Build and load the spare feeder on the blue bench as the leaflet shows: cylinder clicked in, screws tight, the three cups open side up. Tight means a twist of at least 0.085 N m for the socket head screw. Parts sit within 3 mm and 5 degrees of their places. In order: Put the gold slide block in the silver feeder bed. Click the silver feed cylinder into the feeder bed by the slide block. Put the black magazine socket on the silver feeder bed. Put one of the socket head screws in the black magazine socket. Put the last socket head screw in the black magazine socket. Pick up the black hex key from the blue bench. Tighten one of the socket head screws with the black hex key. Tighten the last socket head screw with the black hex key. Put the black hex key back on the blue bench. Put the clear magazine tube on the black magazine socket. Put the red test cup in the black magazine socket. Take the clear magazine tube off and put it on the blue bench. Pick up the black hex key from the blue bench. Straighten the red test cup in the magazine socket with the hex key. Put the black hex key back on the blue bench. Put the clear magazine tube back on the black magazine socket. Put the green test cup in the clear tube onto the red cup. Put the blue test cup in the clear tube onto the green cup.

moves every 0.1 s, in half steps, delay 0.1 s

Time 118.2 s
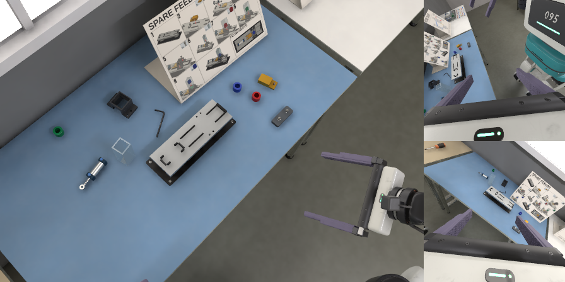C568 R567720308436566539530475592128e673713267 L483724241558566547553513416128e445722148

hold
B500500498
B500500491
B500500483
B500500474
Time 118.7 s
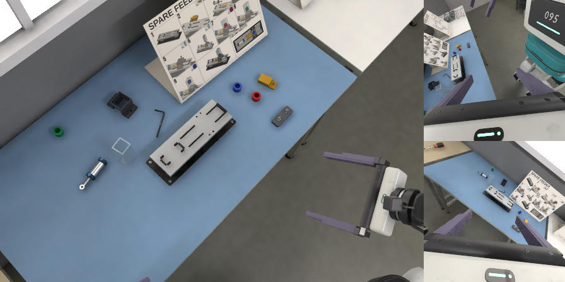C568 R570720308437566541532475591128e675713265 L484724243560566546551513415128e443722151

R502500501 B500500466
B500500459
L501500503 B500500452
B500500445
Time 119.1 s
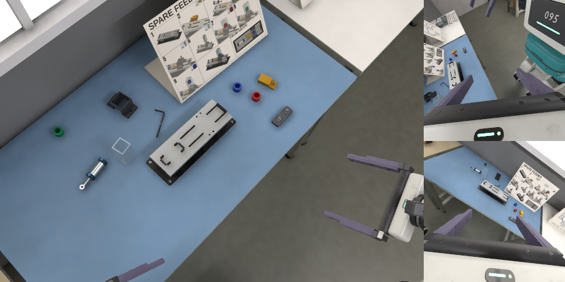C568 R584720307442566548543475587128e683713251 L491724254565566538540513409128e439722167

B500500439
B500500434
R503500499 B500500429
B500500425
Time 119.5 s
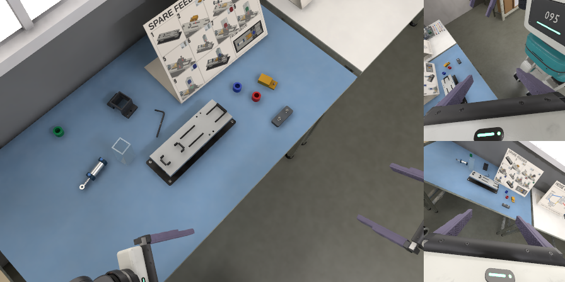C568 R607720302453566559560475576128e693714226 L505724269571566524520513403128e437722195

B500500423
B500500421
B500500420
B500500420
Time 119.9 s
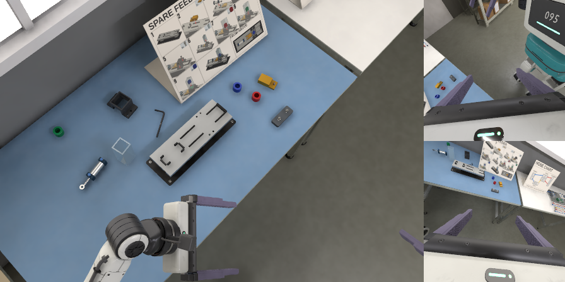C568 R633720290469566569577475559128e697714195 L526724282575566506496513401128e441722227

B500500421
B500500423
B500500426
B500500429
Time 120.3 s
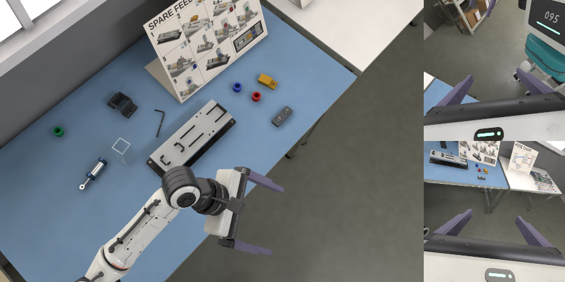C568 R654720272486566574589475539128e694714165 L548724290574566487472513405128e453722257

B500500433
B500500438
B500500444
R499500502 B500500451
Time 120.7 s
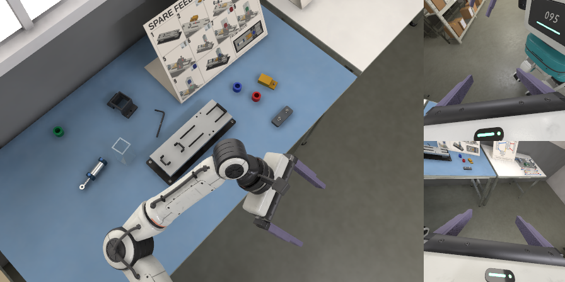C568 R668720254501566575594475521128e686714141 L567724292570566473454513412128e468722279

B500500458
B500500465
L498500499 B500500473
B500500482
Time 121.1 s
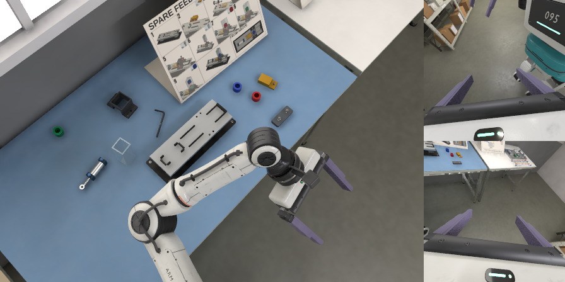C568 R674720243509566575596475510128e679714129 L578724292567566466445513418128e478722289

R497500501 B500500490
B501500499
R499500502 B507500509
B515500520
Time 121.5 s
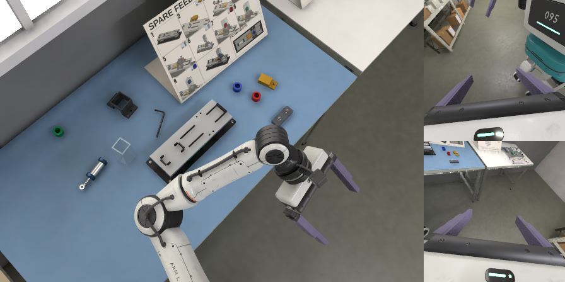C568 R674720243510566575596475510128e679713129 L579724293567566466445513418128e478722291

B523501530
L499502504 B530501540
R499500504 B537501549
L497500501 B543502557
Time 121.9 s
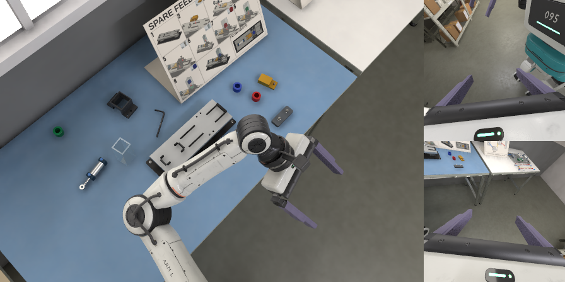C568 R670720268501566575594475521128e689713156 L570724306570566474455513412128e470722292

B548503563
B552504569
B555504573
B557504576
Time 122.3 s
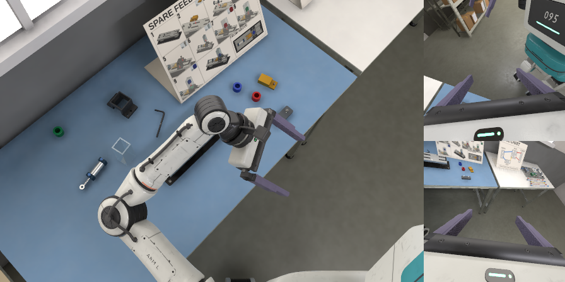C568 R656720310485566574588475541128e699713204 L550724326574566489474513404128e455722291

B558504577
B557504576
R498500499 B555504574
B553503570
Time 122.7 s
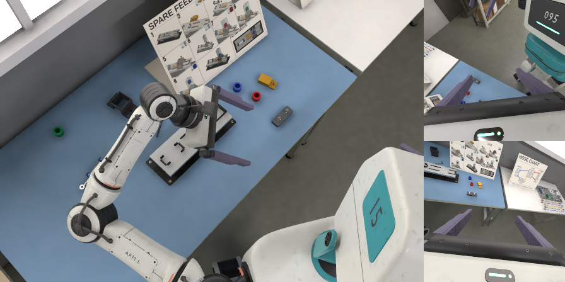C568 R630720353468566568576475560128e697713260 L524724343575566507498513401128e440722287

B549503565
B544503559
B539502552
B532501543
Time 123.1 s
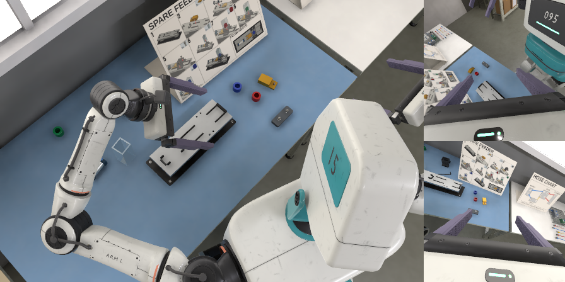C568 R603720381456566561563475573128e686713302 L500724352572566521516513402128e429722281

R503500499 B525501534
B517500523
L503500499 B509500513
R505498498
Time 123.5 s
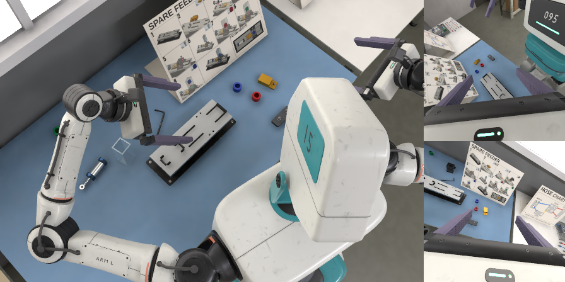C568 R591720391452566557557475578128e679713319 L490724354570566526524513404128e424722278

hold
hold
L499500502
hold
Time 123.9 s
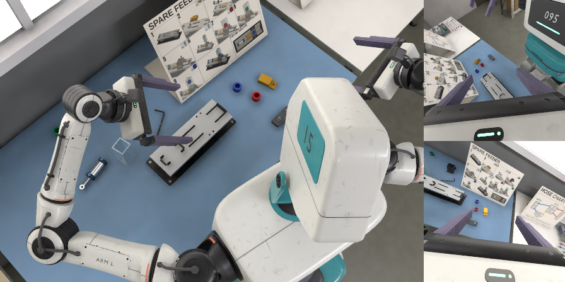C568 R591720391451566557557475578128e679713318 L491724354570566526524513404128e425722278

hold
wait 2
L498500506502500501500
L494502517508498503500
L488504527514494503500
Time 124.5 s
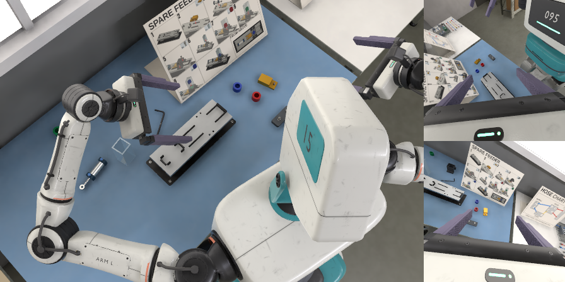C568 R591720391451566557557475578128e679713318 L490724355570566527524514404128e425722278

L482504538519494505500
L475504550527492508500e497502486
L469504561532490512500e497498486
L459502566537490516500e498504489
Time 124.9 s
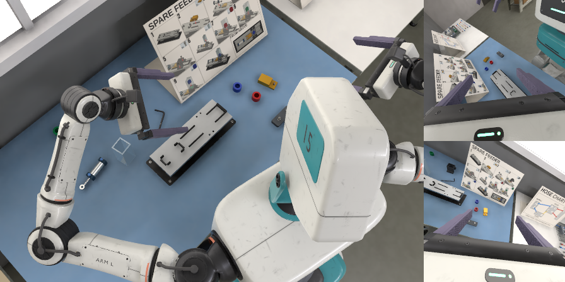C568 R591720391451566557557475578128e679713318 L485725365565564542528532409128e424723276

L448496572544490520500e497508484
L437492577548488526500e497506484
L428488578551488534500e496506477
L419480575555488542500e497506480
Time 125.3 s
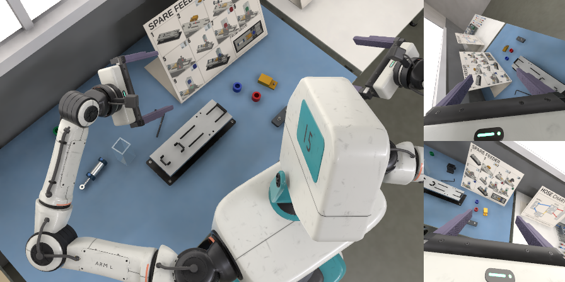C568 R591720391451566557557475578128e679713318 L473724381549555567525565428128e424725273

L414468571558490549500e496508475
L411460561562490557500e497510473
L414450549563490566500e497510469
L418440536562492574500e498510471
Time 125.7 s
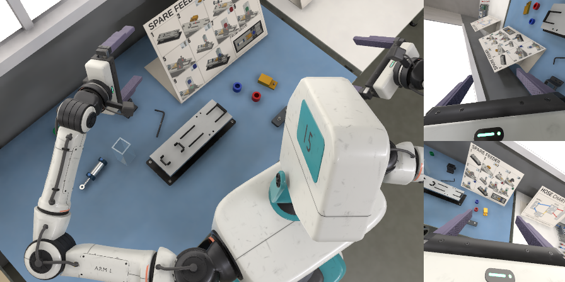C568 R591720391451566557557475578128e679713318 L454716396525534591495594466128e423726268

L432430522562494581500e498508471
L449426507561494589500e498508470
L471426491561494595500e500508472
L496432477559496599500
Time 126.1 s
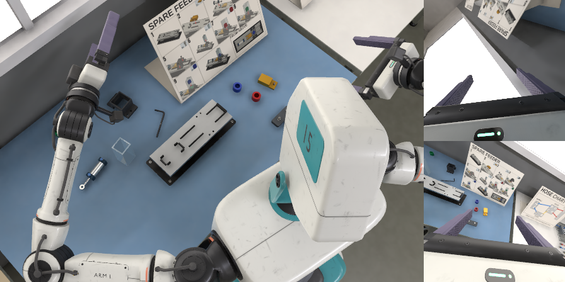C568 R591720391451566557557475578128e679713318 L440701399510499599436577507128e423728262

L520440463558498603500
L543444454559500605500
L557436451563498611500
L564430449568496617500
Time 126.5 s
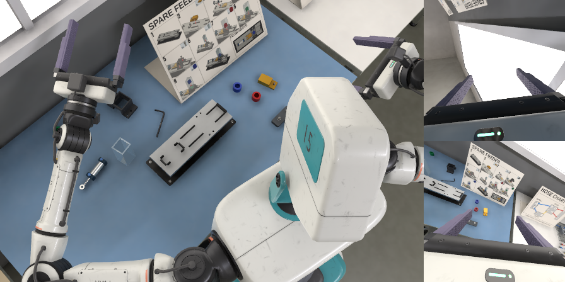C568 R591720391451566557557475578128e679713318 L447687390524467591403498525128e423728256

L571440447571494618500
L575466447569494617500
L573500448566496616500e498482506
L567530452563500613500e498482510
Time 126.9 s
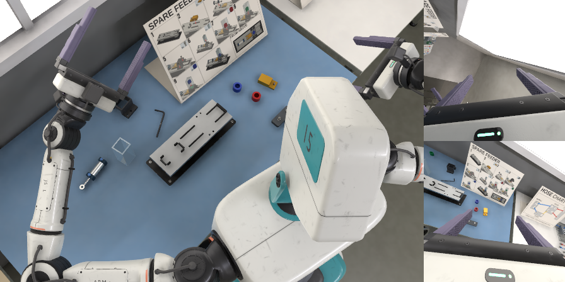C568 R591720391451566557557475578128e679713318 L463677379557461573447415496128e422725258

L554558458560504608500e499486508
L537576463554508603500
L519590466546512600500
L500598470540516594500
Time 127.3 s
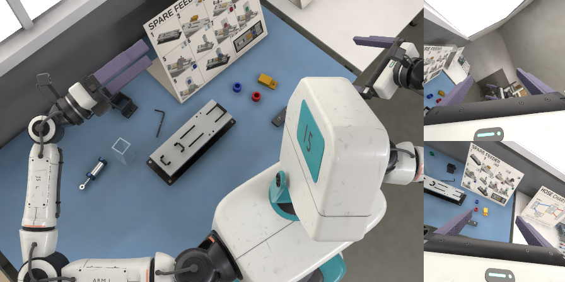C568 R591720391451566557557475578128e679713318 L473691370581491559523414455128e422722260

L482600474534518587500
L467598475528520581500
L457590473520520573500
L448582472514520567500
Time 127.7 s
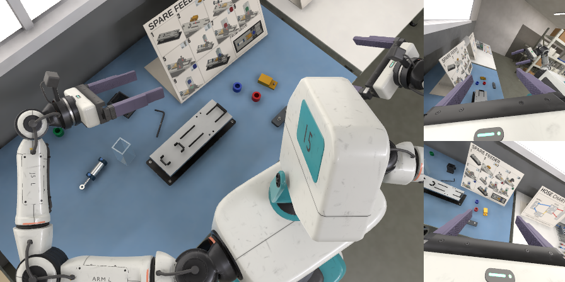C568 R591720391451566557557475578128e679713318 L468713364580532550559456432128e422720261

L444570473508520558500
L444560473505520551500
L445548475503518544500
L451540476499516536500
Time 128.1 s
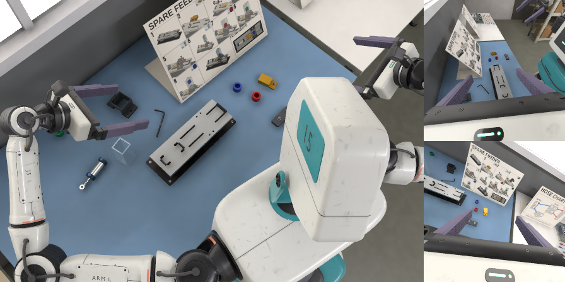C568 R591720391451566557557475578128e679713318 L455728357567562542560488421128e422717262

L459530478498512529500
L466522483498510523500
L475516487498506516500
L486508493498504510500
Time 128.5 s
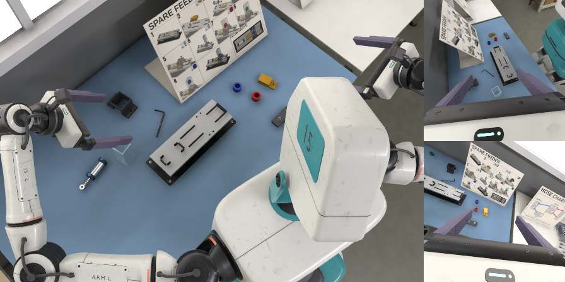C568 R591720391451566557557475578128e679713318 L447734353557574535554499416128e422716262

L492502497
L498500499
hold
hold
R490518509495500496460
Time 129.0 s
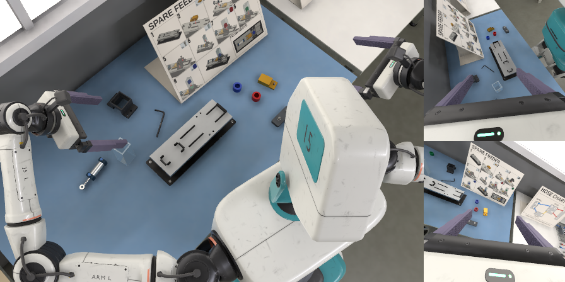C568 R591720391451566557557475578128e679713318 L445735352555576534553500415128e422716263

R479538522490498492460
R469556533485498490460
R461572537483498487460
R458578538482498485464
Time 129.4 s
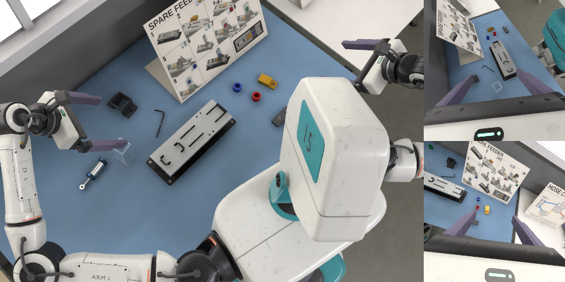C568 R586729396455574550555478581083e678705333 L445735352555576534553500415128e422716263

R458578540481498487500
R458578540481498487500e460532637
R459578540482498485500e446572644
R459576542482498485500e431600634
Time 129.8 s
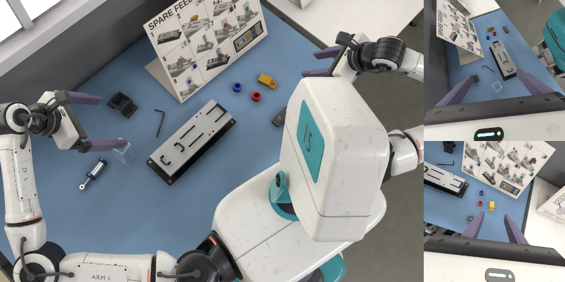C568 R576747405463585538551485585058e669712362 L445735352554576534553500415128e422716263

R459576542481498487500
R459576540482498485500
R458578538483498483500
R458576540482498485500
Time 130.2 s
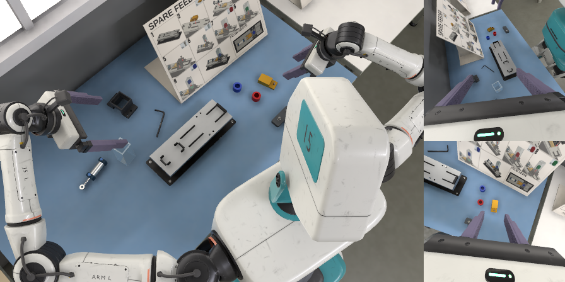C568 R567764414473593523548492588058e650732383 L445735352554576534553500415128e422716263

R460572539482498485500
R466562534486498486500
R474550529489498490500
R485528518
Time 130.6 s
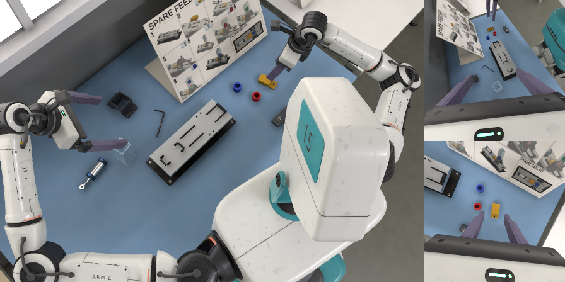C568 R559780422483598510546499589058e635741391 L445735352555576534553500415128e422716263

R493510506498500499500
R499502502
hold
hold
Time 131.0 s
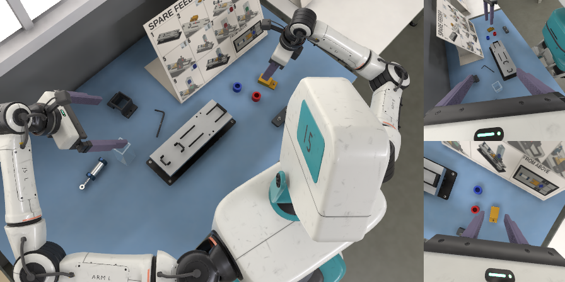C568 R557782423484598508546500589058e633742391 L445735352555576534553500415128e422716263

hold
R499518502
R499538504
R497552503
R497556503500502500500
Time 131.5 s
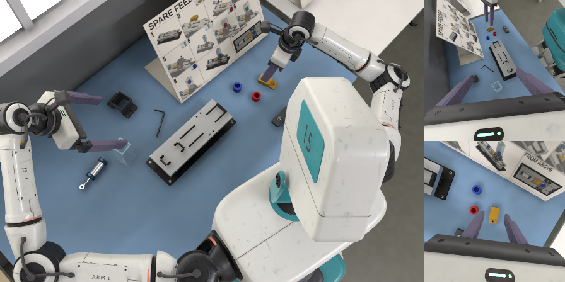C568 R557788424484598508546500589058e634744390 L445735352555576534553500415128e422716263

R497550503
R499540502
R500524500
R500512500
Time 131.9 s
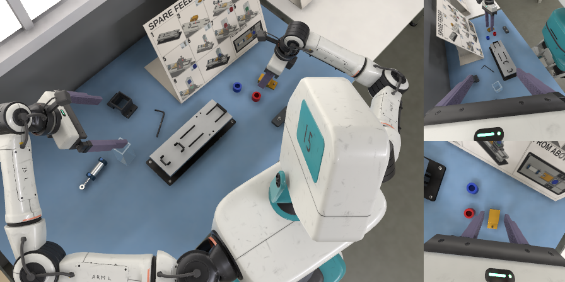C568 R557798424484598508546500589058e635747388 L445735352555576534553500415128e422716263

hold
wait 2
R500500500500500500460
R500500500500500500460
R500500500500500500460
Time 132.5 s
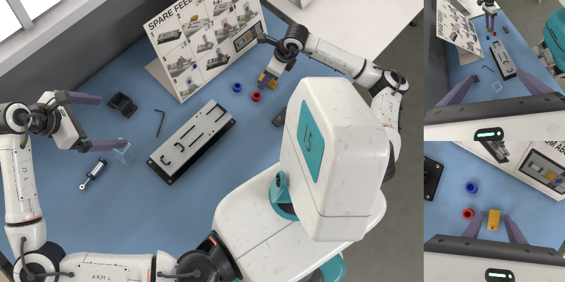C568 R557799424484598508546500589058e635747388 L445735352555576534553500415128e422716263

R500500500500500500460
R500500500500500500465
hold
R500492500
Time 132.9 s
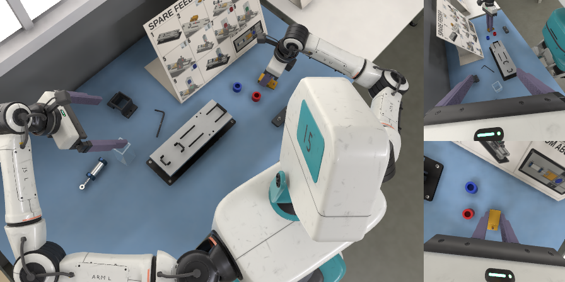C568 R557799424484598508546500589031e635747388 L445735352555576534553500415128e422716263

R500476500
R500456500
R501440498
R503440499
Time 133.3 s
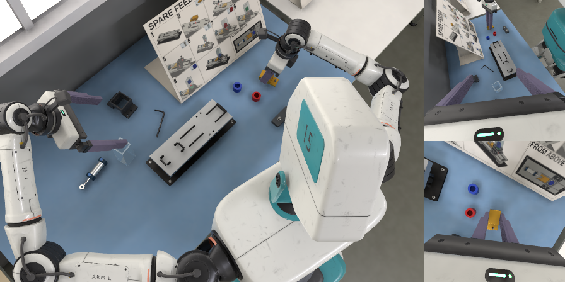C568 R557790424484598508546500589031e634744390 L445735352555576534553500415128e422716263

R502448501
R500466500
R498486499
hold
